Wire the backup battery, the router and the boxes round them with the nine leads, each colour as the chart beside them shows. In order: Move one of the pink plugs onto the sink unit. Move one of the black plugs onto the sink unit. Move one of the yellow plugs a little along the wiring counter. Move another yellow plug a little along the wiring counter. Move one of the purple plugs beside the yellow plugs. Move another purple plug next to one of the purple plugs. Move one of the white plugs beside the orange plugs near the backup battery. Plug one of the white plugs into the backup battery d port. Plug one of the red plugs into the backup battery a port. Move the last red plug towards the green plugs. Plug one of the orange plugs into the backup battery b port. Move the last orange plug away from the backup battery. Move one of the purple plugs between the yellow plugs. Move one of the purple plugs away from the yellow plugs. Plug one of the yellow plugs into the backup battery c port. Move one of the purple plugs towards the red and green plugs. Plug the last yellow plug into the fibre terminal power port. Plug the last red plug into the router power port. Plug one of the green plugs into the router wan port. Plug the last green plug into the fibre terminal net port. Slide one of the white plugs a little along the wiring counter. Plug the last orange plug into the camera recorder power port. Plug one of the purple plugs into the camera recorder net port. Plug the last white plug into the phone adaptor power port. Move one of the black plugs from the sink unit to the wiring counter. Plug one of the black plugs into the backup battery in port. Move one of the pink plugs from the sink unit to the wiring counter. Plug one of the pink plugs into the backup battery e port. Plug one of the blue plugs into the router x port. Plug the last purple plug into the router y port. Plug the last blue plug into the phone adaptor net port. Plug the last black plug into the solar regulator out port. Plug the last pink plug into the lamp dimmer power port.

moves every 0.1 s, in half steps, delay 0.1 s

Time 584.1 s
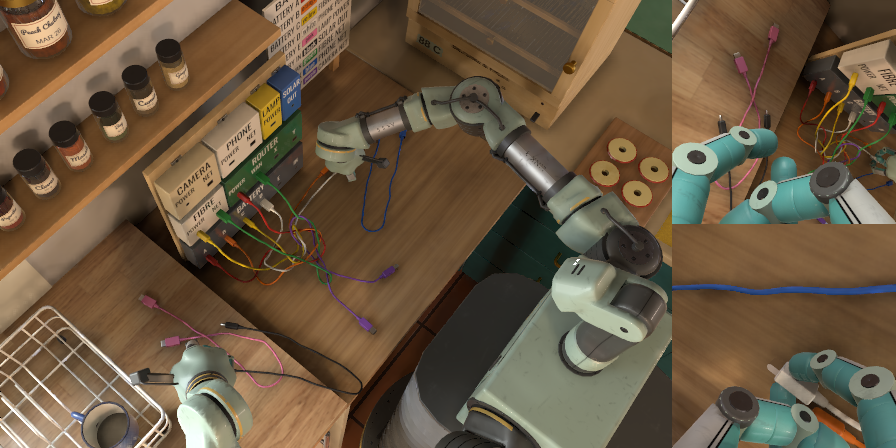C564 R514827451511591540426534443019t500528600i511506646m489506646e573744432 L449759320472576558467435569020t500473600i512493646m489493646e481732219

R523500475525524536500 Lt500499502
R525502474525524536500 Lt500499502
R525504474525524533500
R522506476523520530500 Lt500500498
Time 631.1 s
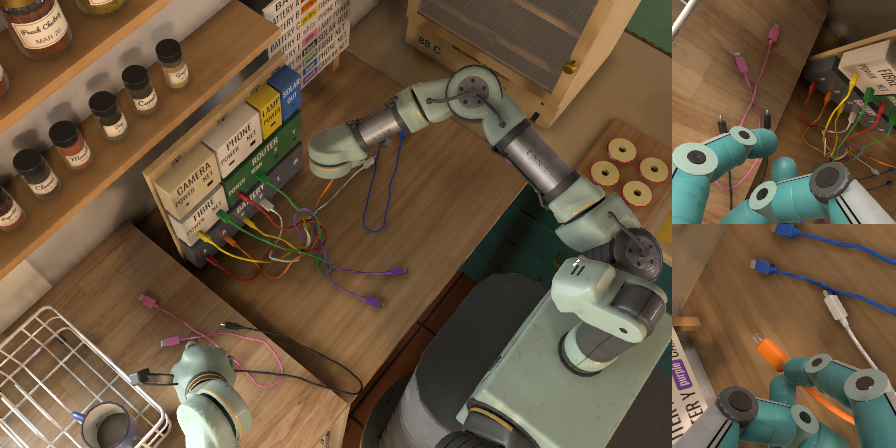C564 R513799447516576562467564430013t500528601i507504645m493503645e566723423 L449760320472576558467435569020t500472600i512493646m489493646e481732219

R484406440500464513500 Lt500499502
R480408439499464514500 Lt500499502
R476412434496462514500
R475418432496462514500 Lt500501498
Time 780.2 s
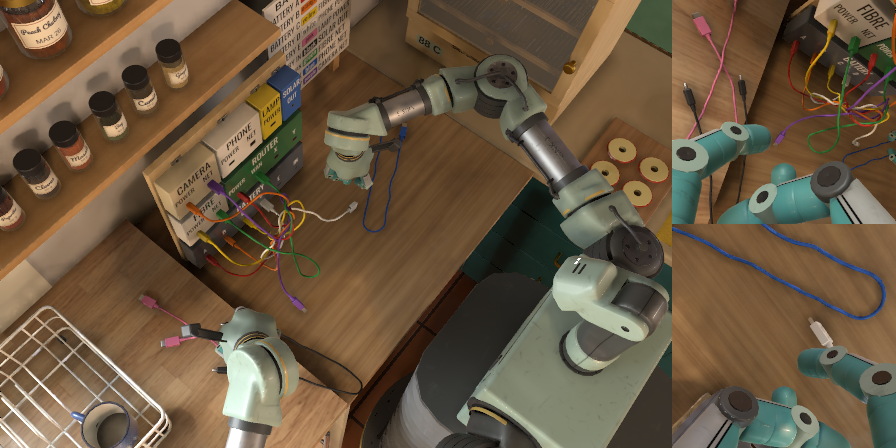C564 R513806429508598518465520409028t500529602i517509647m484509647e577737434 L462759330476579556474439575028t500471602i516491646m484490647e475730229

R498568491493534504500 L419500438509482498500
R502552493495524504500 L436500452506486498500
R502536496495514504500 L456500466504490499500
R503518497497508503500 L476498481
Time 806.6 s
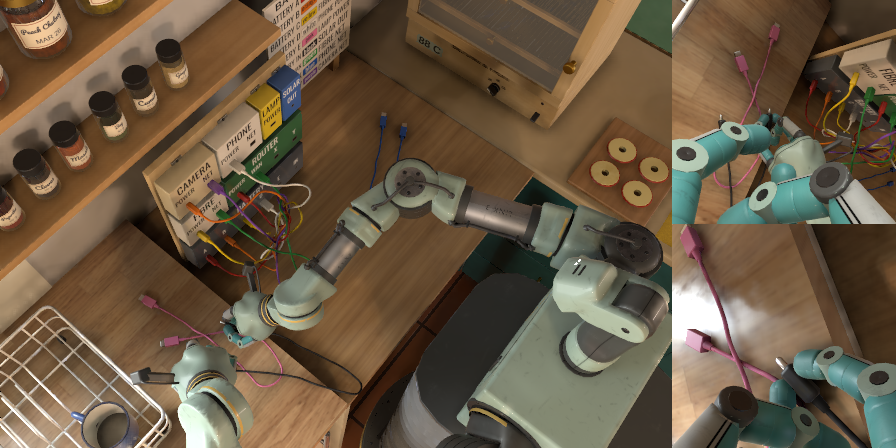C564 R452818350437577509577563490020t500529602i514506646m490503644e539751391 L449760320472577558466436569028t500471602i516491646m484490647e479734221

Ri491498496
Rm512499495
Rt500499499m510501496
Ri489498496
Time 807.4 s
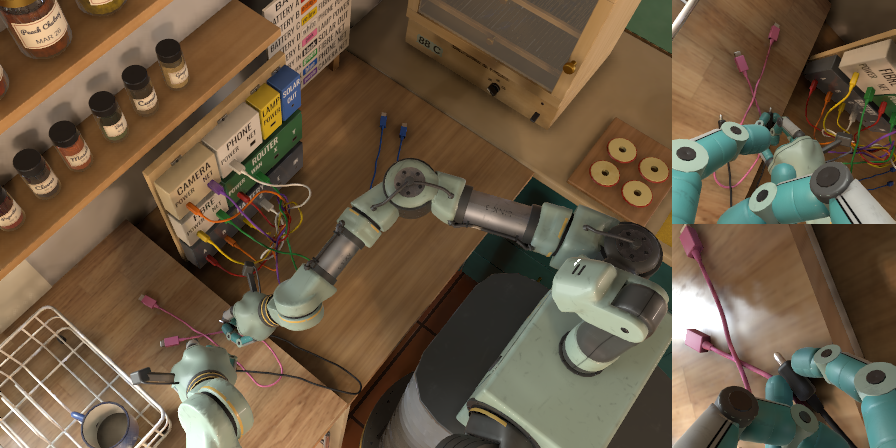C564 R452818350437577509577563490018t500528601i515506646m493500643e539751391 L449760320472577558466436569028t500471602i516491646m484490647e479734220

R501464502
R500454500
R500454500
R500460500
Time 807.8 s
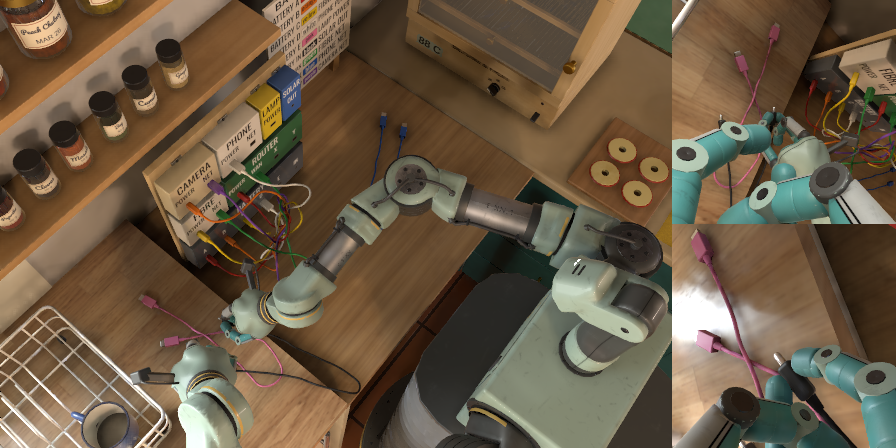C564 R451813350437577509577563490018t500528601i515506646m493500643e539747391 L449760320472577558466436569028t500471602i516491646m484490647e479734220

R501474502
hold
hold
hold
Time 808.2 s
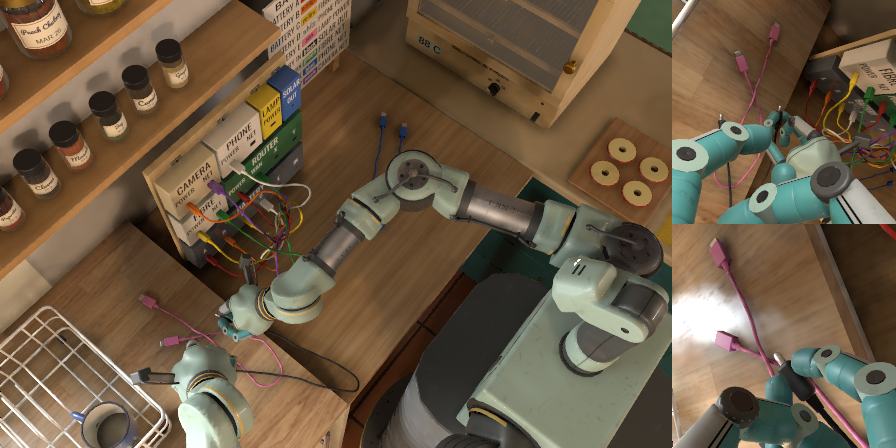C564 R451809351437577509577563490018t500528601i515506646m493500643e539745391 L449760320472577558466436569028t500471602i516491646m484490647e479734220

hold
hold
hold
hold
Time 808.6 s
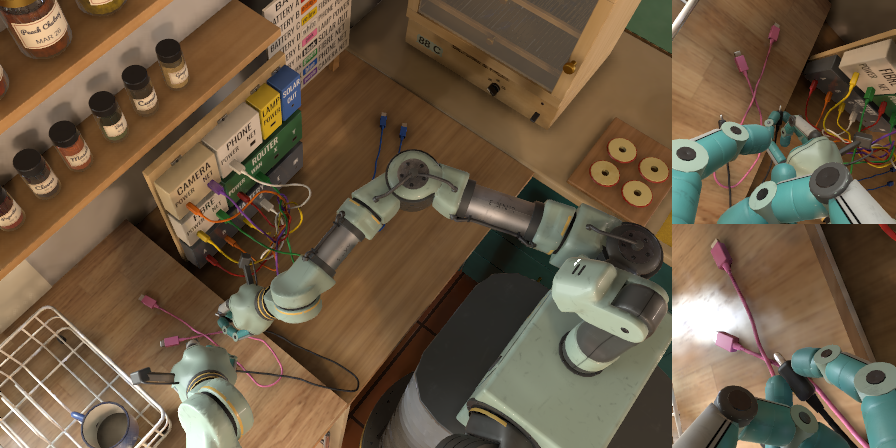C564 R451809351437577509577563490018t500528601i515506646m493500643e539745391 L449760320472577558466436569028t500471602i516491646m484490647e479734220

hold
hold
hold
R510490499500506500500
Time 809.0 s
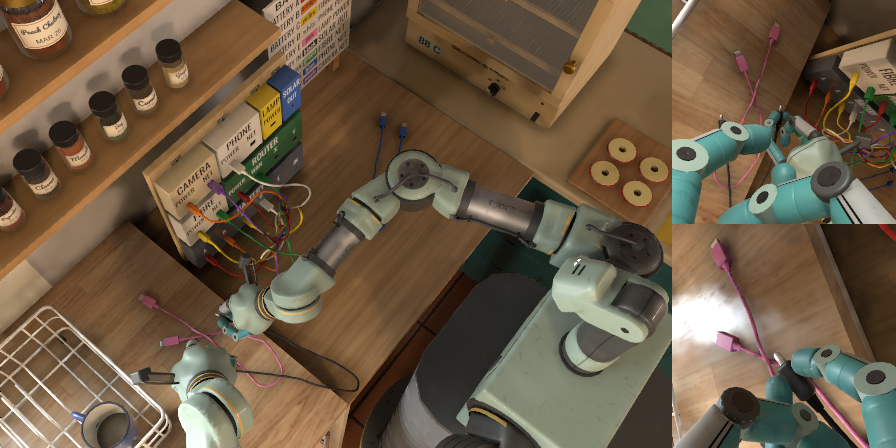C564 R451809351437577509577563490018t500528601i515506646m493500643e539745391 L449760320472577558466436569028t500471602i516491646m484490647e479734220

R517480501500512500500
R531462503500522500500
R541446505500530500500
R552432506500538503500
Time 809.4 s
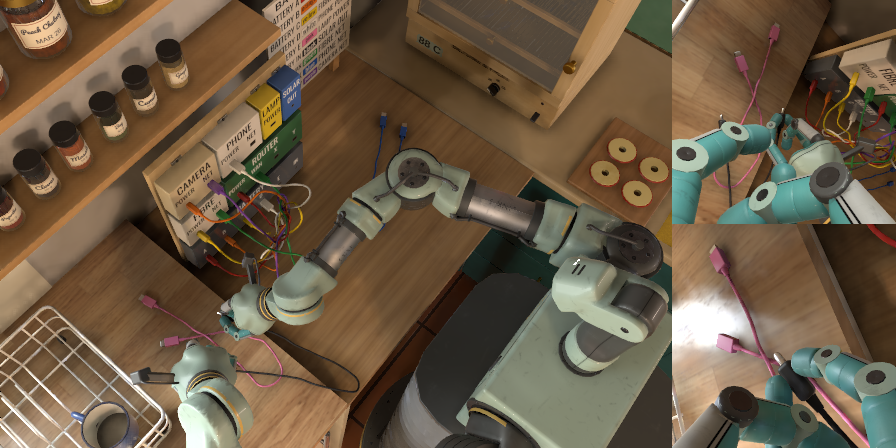C564 R454806351438577513576563484018t500528601i515506646m493500643e539741391 L449760320472577558466436569028t500471602i516491646m484490647e479734220

R559426508500544503500
R563426507501546502500
R566426507500548500500
R566432507500548500500
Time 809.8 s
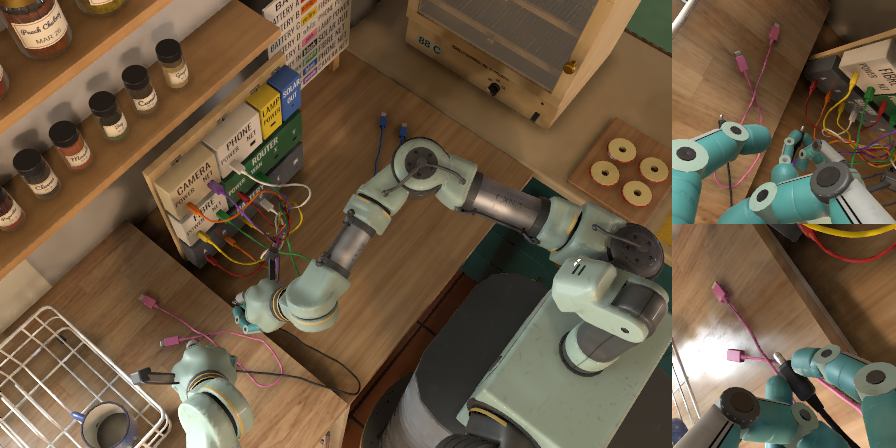C564 R462795353442577527569564467018t500528601i515506646m493500643e539729389 L449760320472577558466436569028t500471602i516491646m484490647e479734220

R566436507500548500500
R568440506500548500500
R568444506500548500500
R569450505500548500500
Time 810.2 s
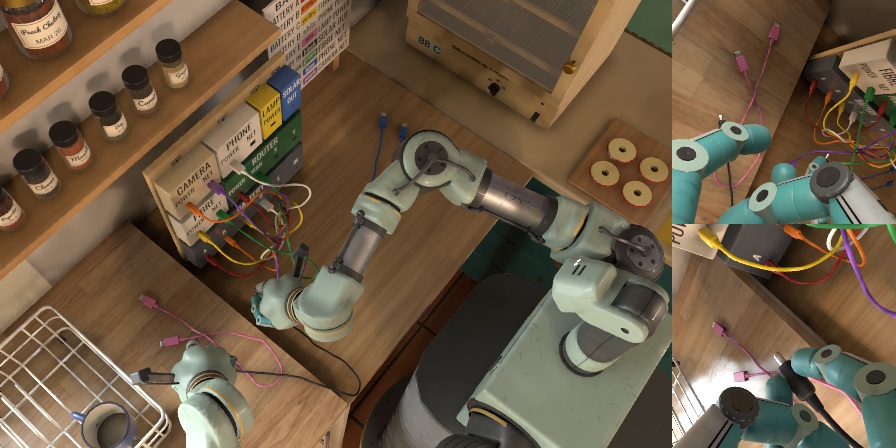C564 R473785354451577541558564450018t500528601i515506646m493500643e541719385 L449760320472577558466436569028t500471602i516491646m484490647e479734221

R569454505502548499500
R570456506502548499500
R572458505502548499500
R573460506500548500500
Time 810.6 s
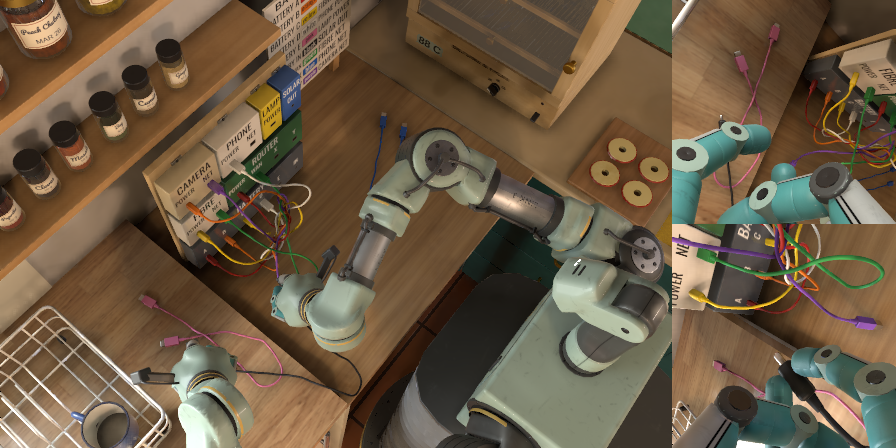C564 R484778355463576553543564437018t500528601i515506646m493500643e542711381 L449760320472577558466436569028t500471602i516491646m484490647e479734221

R573462506500548500500
R575464508500548500500
R575466508500548500500
R576466509500548500500
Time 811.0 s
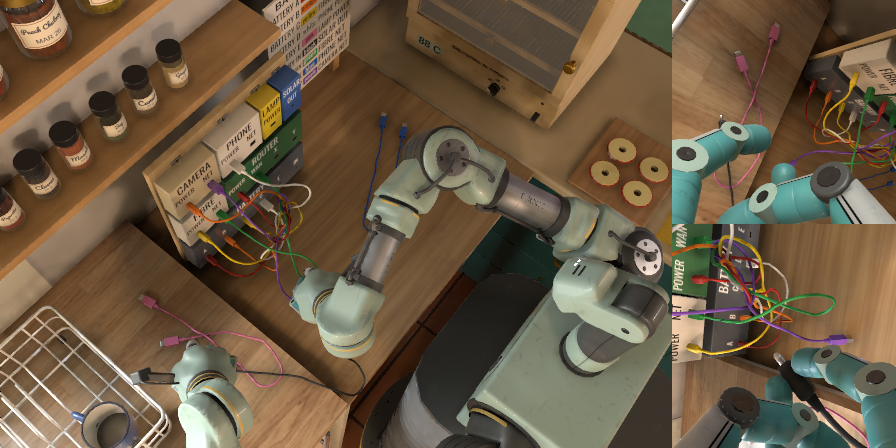C564 R495772357478577561525564428018t500528601i515506646m493500643e544705378 L449760320472577558466436569028t500471602i516491646m484490647e479734221

R577466511499548498500
R580466514499548498500
R581466516500548497500
R585466517502548499500
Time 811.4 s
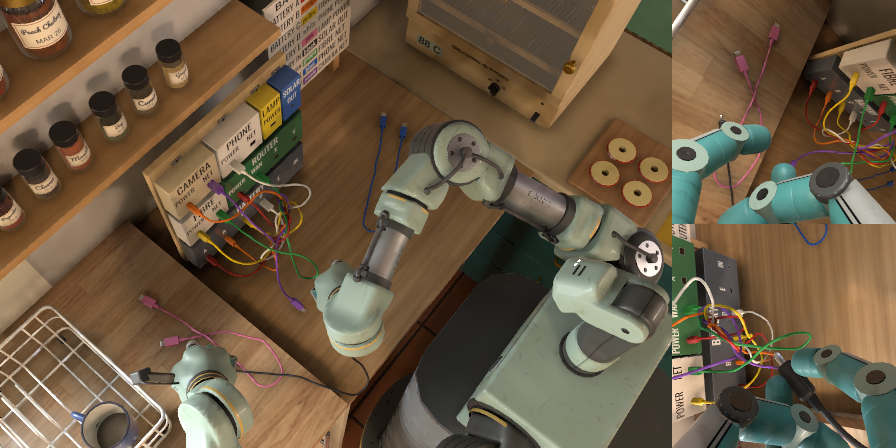C564 R508767359495577564505564423018t500528601i515506646m493500643e547701379 L449760320472577558466436569028t500471602i516491646m484490647e479734221

R588464520502548499500
R592462525500548500500
R593462529500548500500e534472537
R591460533500548500500e541464536
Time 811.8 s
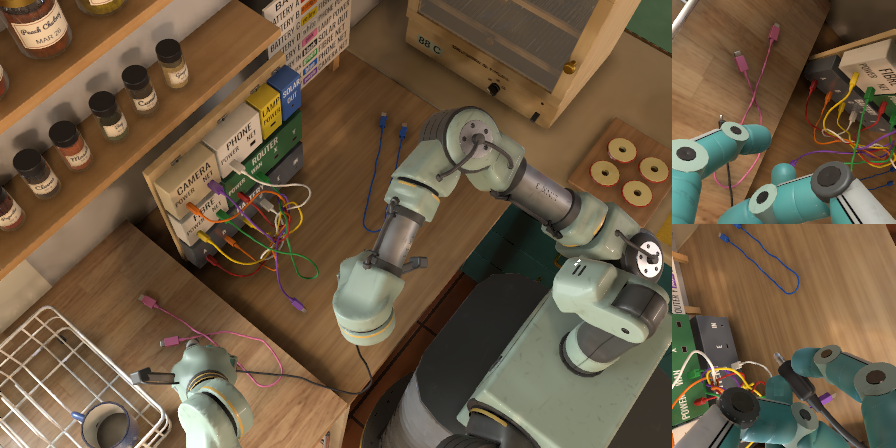C564 R522762362512577563485564425018t500528601i515506646m493500643e551697384 L449760320472577558466436569028t500471602i516491646m484490647e479734221

R591462536500548500500e548458535
R590460539500550500500e553456539
R589460543500550500500e560458544
R588458549499548498500e564464551
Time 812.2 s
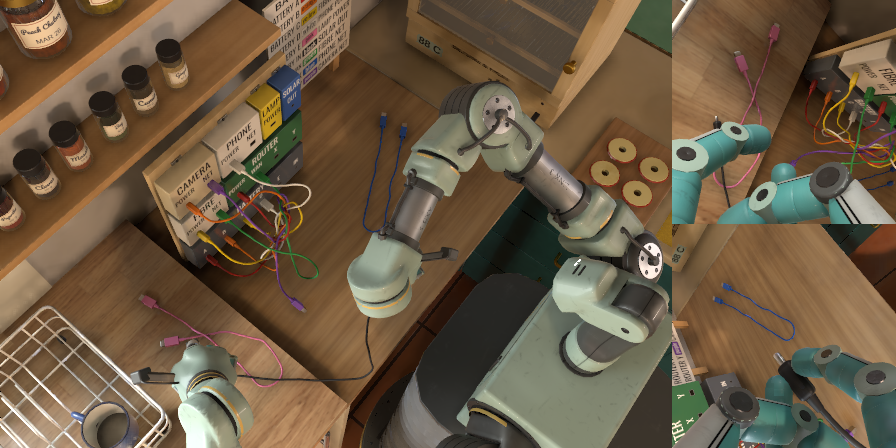C564 R536756368528577558466564431018t500528601i515506646m493500643e559690391 L449760320472577558466436569028t500471602i516491646m484490647e479734221

R588456554499548498500e571464553
R588454562499546498500e582460554
R591452568500542500500
R592450579502536499500
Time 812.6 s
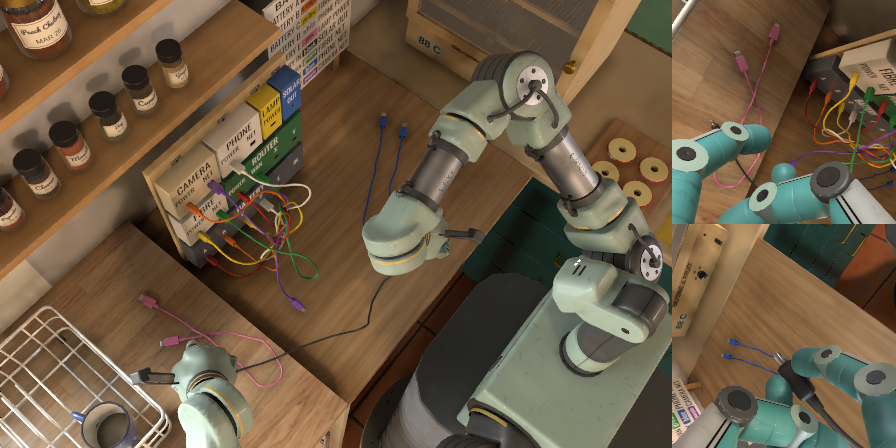C564 R550749376542577548449564442018t500528601i515506646m493500643e573684400 L449760320472577558466436569028t500471602i516491646m484490647e479734221

R597448588502528499500e615470563
R596448599502522499500e627472558
R596454608500520500500
R592466616500518500500
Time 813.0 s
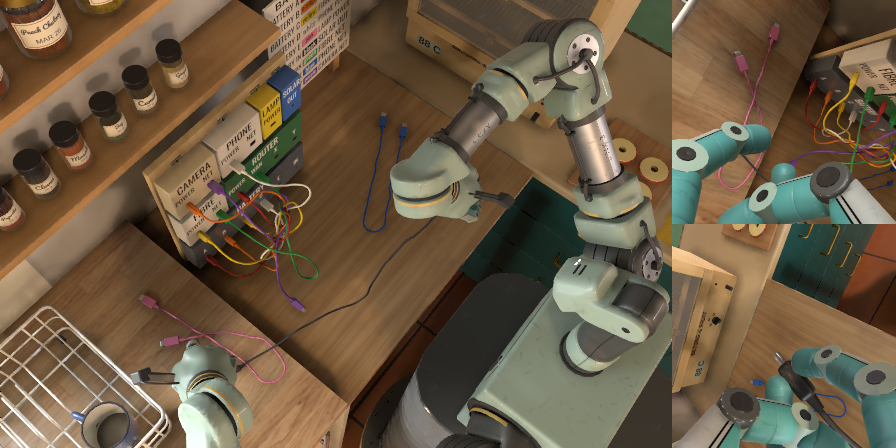C564 R565741390550577541441564451018t500528601i515506646m493500643e593679410 L449760320472577558466436569028t500471602i516491646m484490647e479734220

R588480620500516500500
R582504622
R573526621502506499500
R563554619502500499500
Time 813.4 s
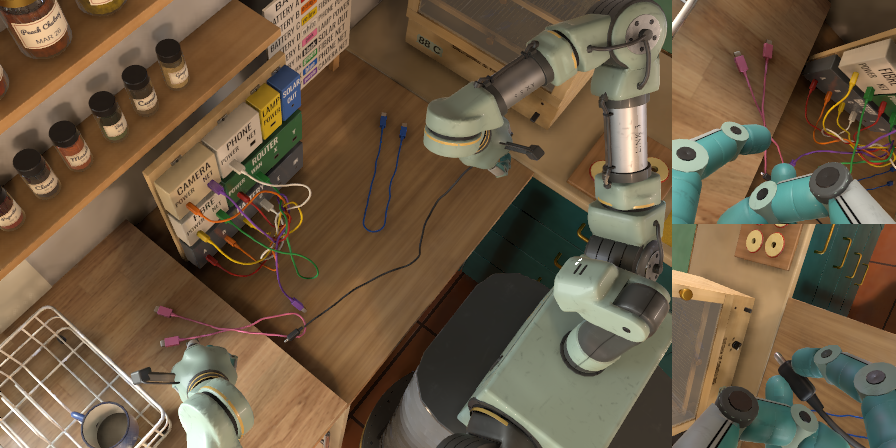C564 R578739409553577536437564456018t500528601i515506646m493500643e613679417 L449759320472577558466436569028t500471602i516491646m484490647e480734220

R553576612502494499500
R542598603502490499500
R535614591502488499500
R524624579501488502500
